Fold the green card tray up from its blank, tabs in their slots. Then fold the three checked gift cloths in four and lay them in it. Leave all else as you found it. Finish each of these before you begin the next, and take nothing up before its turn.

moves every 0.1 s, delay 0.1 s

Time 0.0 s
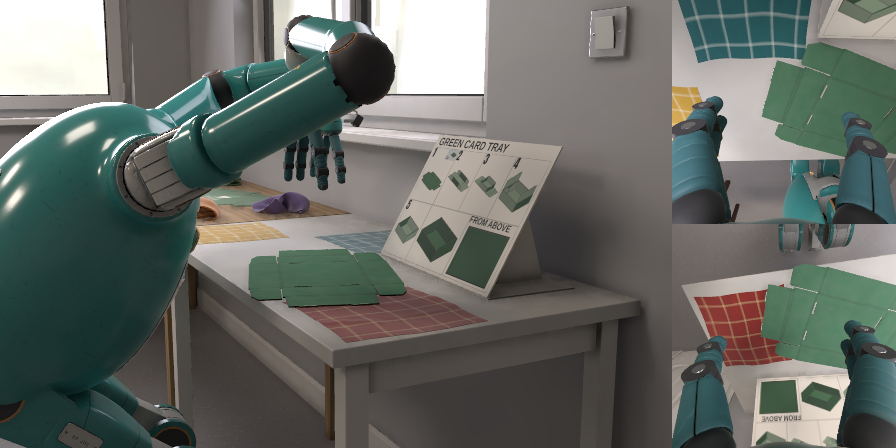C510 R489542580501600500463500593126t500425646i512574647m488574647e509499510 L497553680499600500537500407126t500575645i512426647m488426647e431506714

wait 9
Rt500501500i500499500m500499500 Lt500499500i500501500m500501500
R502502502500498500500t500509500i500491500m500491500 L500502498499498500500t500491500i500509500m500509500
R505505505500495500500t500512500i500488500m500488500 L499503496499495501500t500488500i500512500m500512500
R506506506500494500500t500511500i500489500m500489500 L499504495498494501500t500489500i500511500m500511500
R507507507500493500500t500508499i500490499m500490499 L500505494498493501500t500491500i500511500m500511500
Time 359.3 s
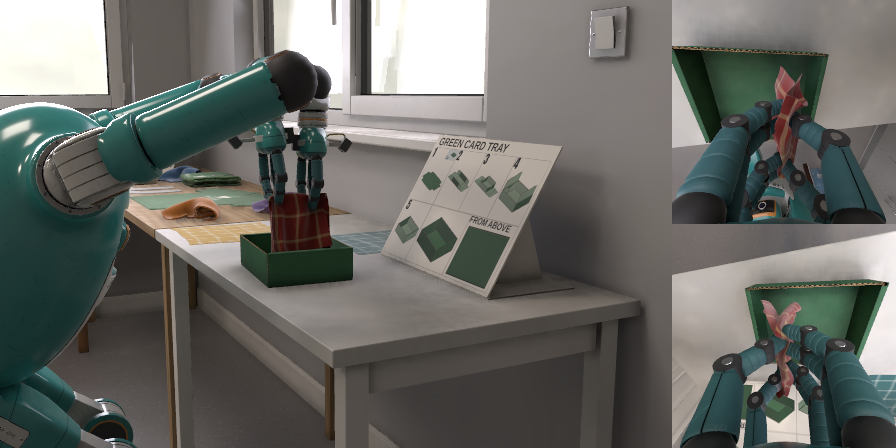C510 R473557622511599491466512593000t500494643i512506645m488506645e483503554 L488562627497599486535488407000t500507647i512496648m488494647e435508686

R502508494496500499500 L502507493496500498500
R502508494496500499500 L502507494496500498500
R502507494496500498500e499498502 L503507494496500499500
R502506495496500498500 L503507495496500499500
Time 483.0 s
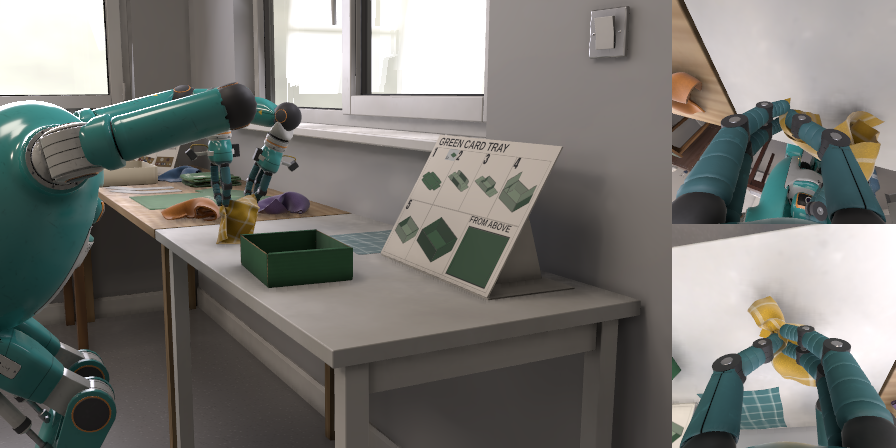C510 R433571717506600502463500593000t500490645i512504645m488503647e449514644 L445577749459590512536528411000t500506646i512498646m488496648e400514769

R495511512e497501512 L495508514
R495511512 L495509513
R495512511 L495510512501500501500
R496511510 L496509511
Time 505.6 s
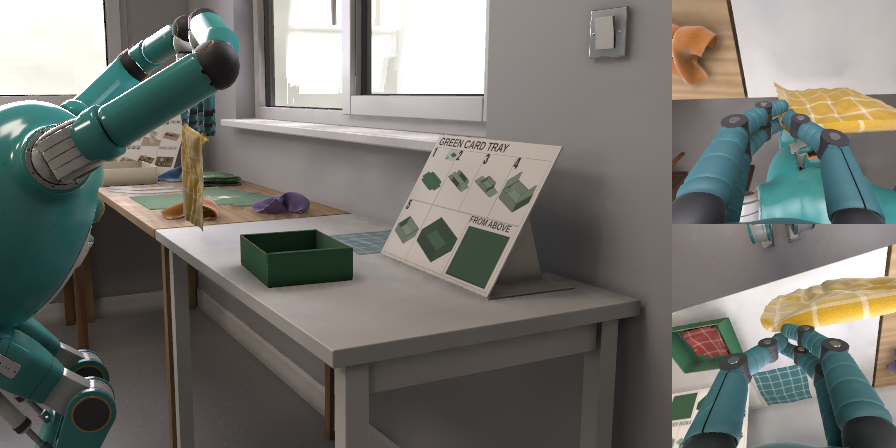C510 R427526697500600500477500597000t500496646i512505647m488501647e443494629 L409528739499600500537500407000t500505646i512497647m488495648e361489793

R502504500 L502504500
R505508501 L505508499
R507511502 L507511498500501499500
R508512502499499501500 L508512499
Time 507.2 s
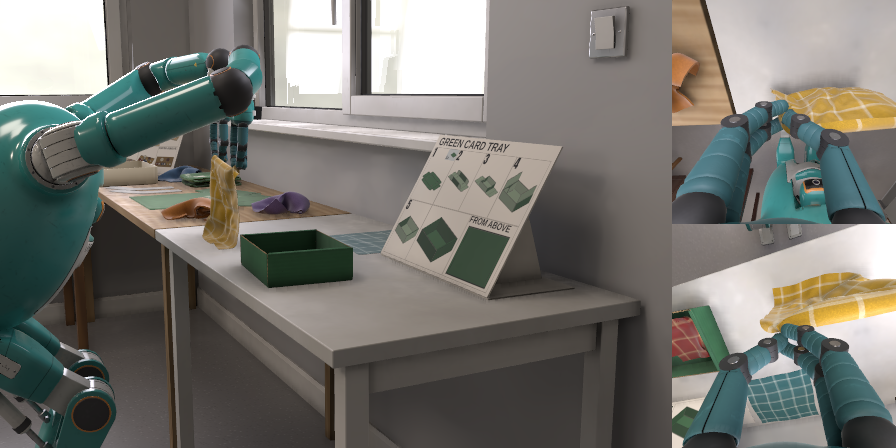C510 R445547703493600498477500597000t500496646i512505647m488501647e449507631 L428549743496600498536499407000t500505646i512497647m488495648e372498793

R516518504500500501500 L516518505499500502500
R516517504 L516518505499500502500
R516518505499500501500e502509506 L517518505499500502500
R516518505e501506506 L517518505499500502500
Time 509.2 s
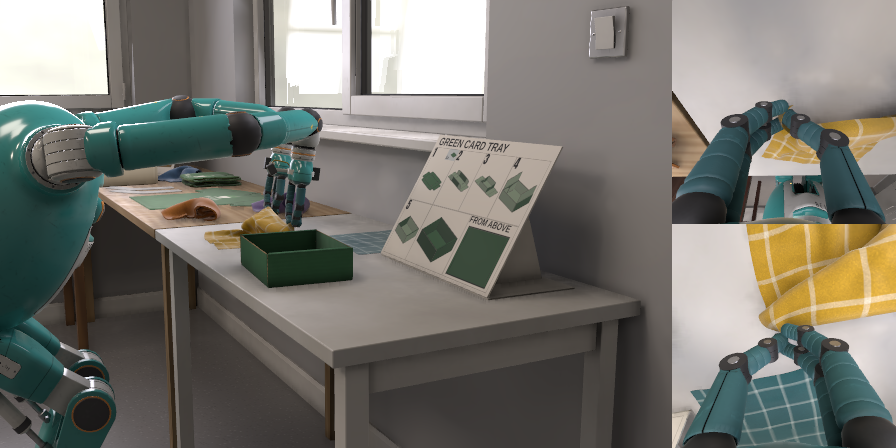C510 R476583713486599497476500597000t500496646i512505647m488501647e451528648 L459585754482598493536500407000t500505646i512497647m488495648e396521778

R507511503 L508510504500500500500
R507509502 L506509503500500501500
R505505501 L504505501
hold
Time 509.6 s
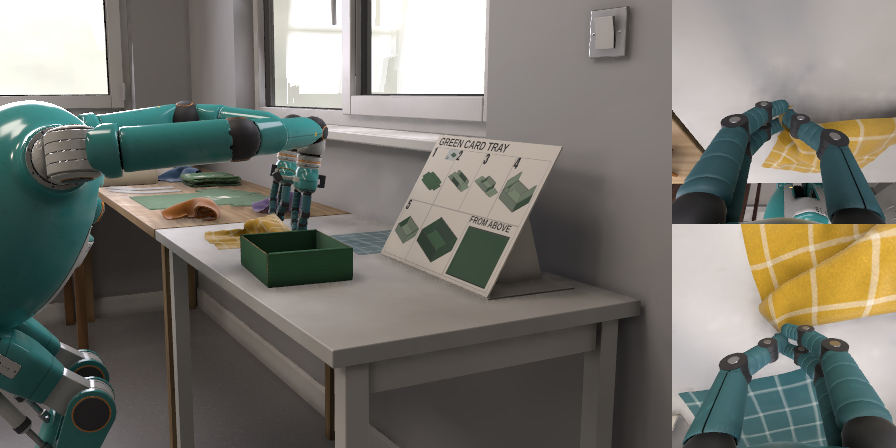C510 R479587714486599497477500597000t500496646i512505647m488501647e450531651 L462589756481598492537500407000t500505646i512497647m488495648e399524775

L500500501
hold
hold
hold
R501500500500500499500 L501499500500500498500
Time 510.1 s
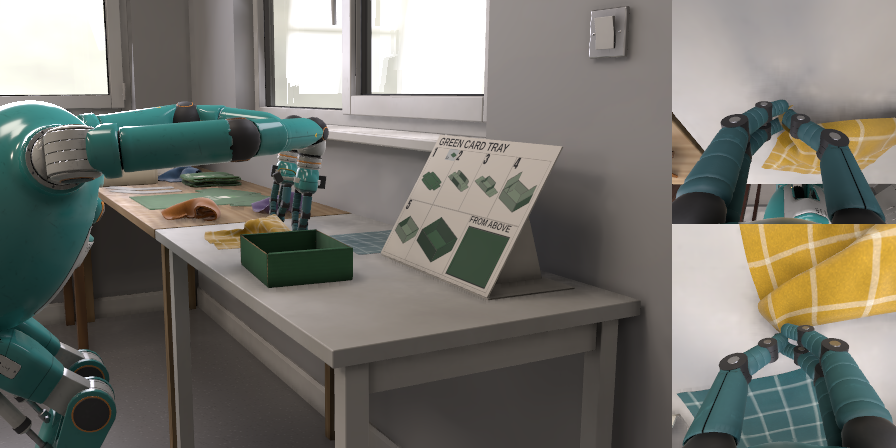C510 R479587715487599497477500597000t500496646i512505647m488501647e450531652 L462589756481598493537500407000t500505646i512497647m488495648e399525775

R502499501501500497500 L503499501501500496500
R503499502501500495500 L504499502502500494500
R504500502501500494500 L504500502503500494500
R504501502501499494500e500494493 L504501502503500493500
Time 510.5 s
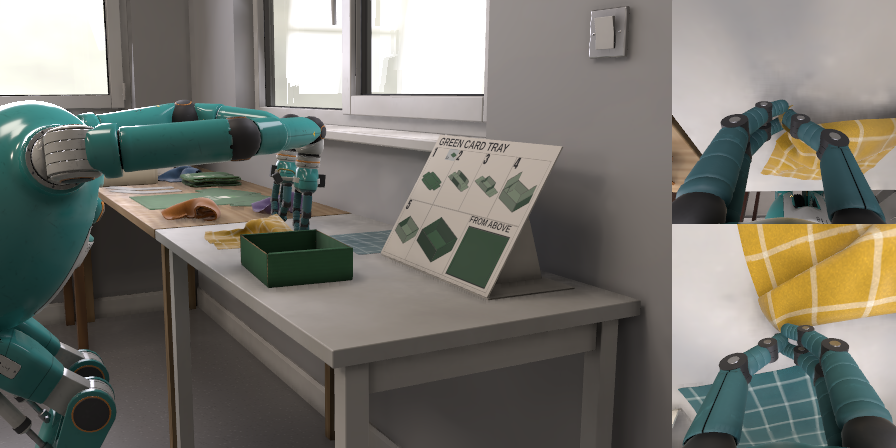C510 R480587715492600498477500597000t500496646i512505647m488501647e450530651 L463589756488599495536499407000t500505646i512497647m488495648e398524776

R504500502502500493500 L505501502503500492500
R505500502502500493500 L505500502503500492500
R505501502502500493500 L505501502503500492500
R505501502502500492500 L505501502504500491500
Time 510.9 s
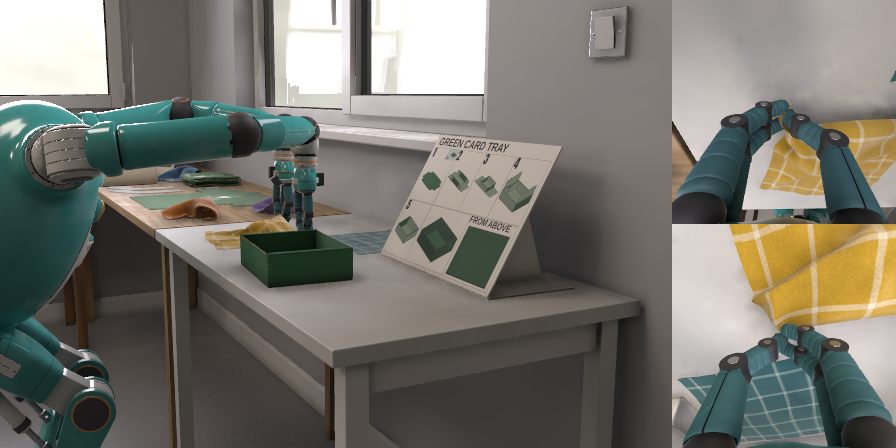C510 R482587716502600500476500597000t500496646i512505647m488501647e451528648 L466589757499600499537500407000t500505646i512497647m488495648e396522780

R504501501502500492500 L504501502504500491500
R504502501502500493500 L504501501503500492500
R504503502502500493500 L504502501503500492500
R503503502501500493500 L503503501503500492500
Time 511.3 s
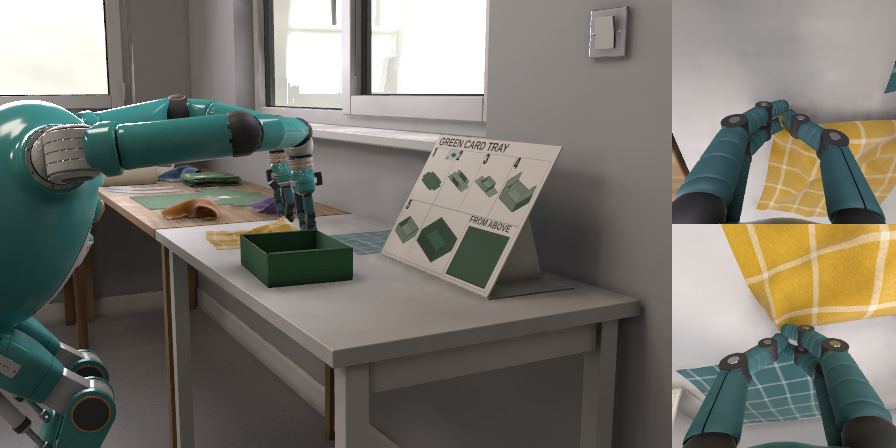C510 R485588717513599503476500597000t500496645i512505647m488501647e451528645 L468590758511599504537500407000t500505646i512497647m488495648e393520783

R503503501501500494500 L502503501502500493500
R503503501502500495500 L502503501502500494500
R502503501501500496500 L502503501502500496500
L501501500501500498500
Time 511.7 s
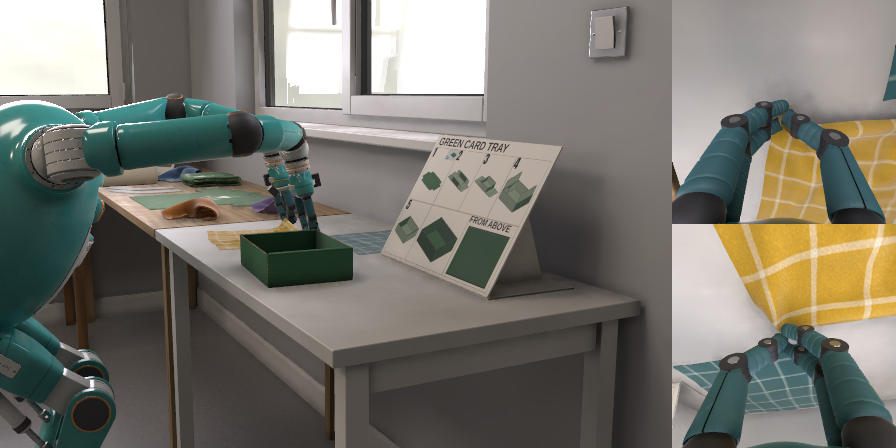C510 R486589717522597505477500597000t500496645i512505647m488501647e452528643 L469591758521597508536500407000t500505646i512497647m488495648e390520786

L500500500500500499500
hold
hold
R501500499t500508495i500493496m500493496 L500500501t500491495i500507497m500508496
Rt500497499i500503499m500505499 L500499502t500503498i500496499m500497498
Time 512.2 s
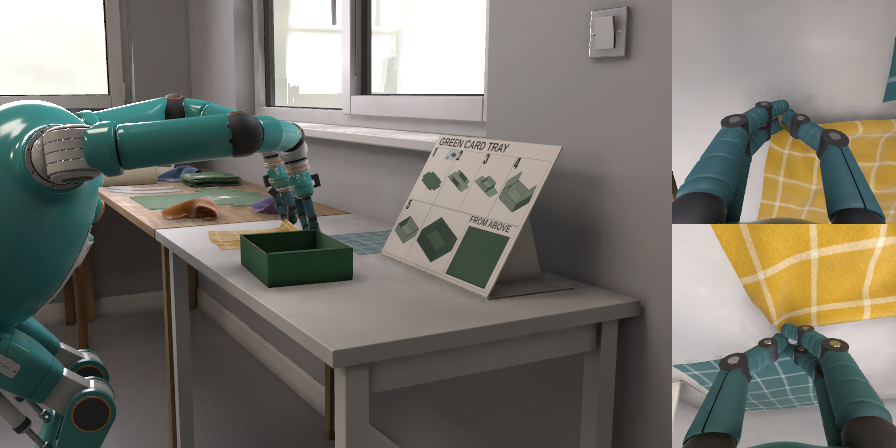C510 R486589718523597505477501597000t500496645i512505647m488501647e452528643 L469591758522597508536500407000t500504646i512497647m488495648e390519786

R502500499t500484500i500515499m500517499 L501499502t500516500i500483500m500485499
R502499498t500479501i500518500m500520500 L501499502t500520500i500479500m500481499
Rt500481501i500517500m500519501 L500499501t500519501i500481500m500482500
R501497499t500490500i500509500 L500497502t500509500i500490500m500490500
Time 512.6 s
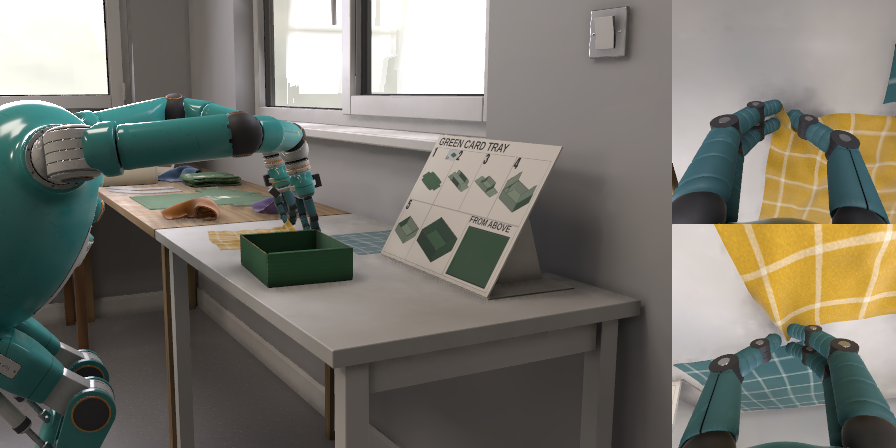C510 R487589717523597505477501597012t500484645i512515646m488513646e452528643 L469591759522597508536500407014t500516645i512486646m488485646e390519786

R503487498t500497500 L500489504m500496500
R505478496 L500480506
R504477496500497500500 L500478505500498500500
R503481498500494500500 L500481504499496501500
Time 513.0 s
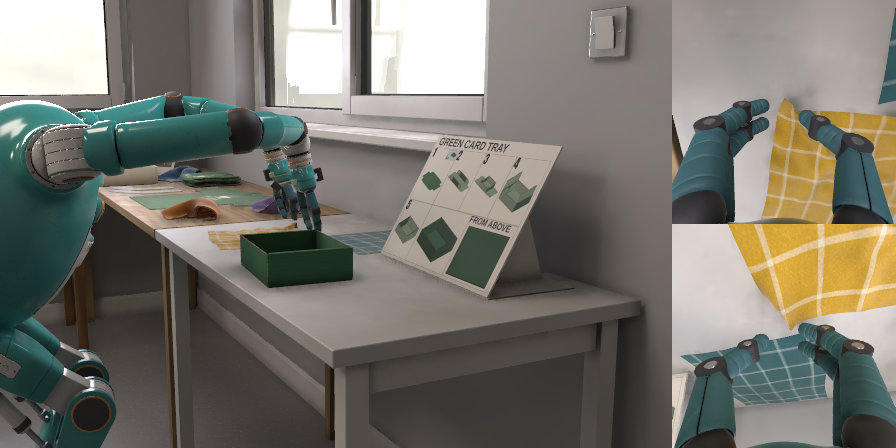C510 R488584716523597505477501597032t500475646i512524646m488524647e452526642 L469587761523597508536500407032t500525645i512476646m488476646e389518787

R502486498499491501500e499490498 L500485502499493501500
R501489498498489502500 L499489501498490501500
R500490498498486502500 L499491500498487502500
R499491498498485502500 L499491500497486502500
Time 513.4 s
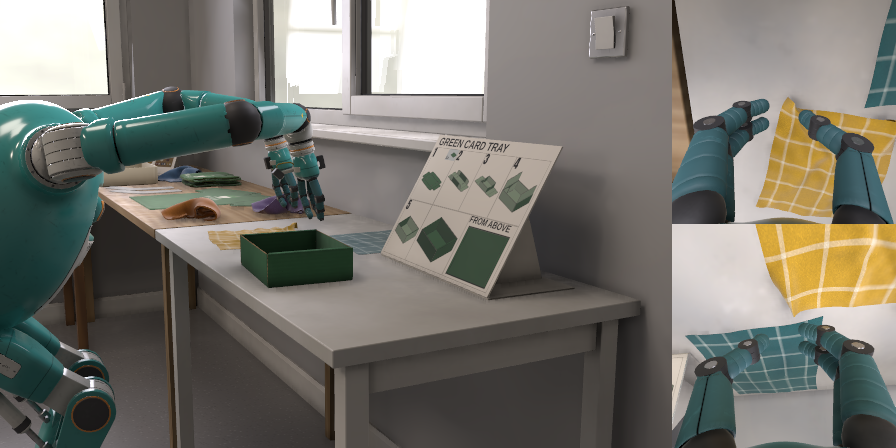C510 R489577715521598506465501593032t500475646i512524646m488524647e452522641 L469580762521597509546498411032t500525645i512476646m488476646e388515786

R498491498497484502500 L498490499497486502500e502491494
R497490498497484502500 L496490499498486502500e501492495
R496491498498483502500 L495491498498485502500e501494496
R495492497498483502500 L495493498497484502500
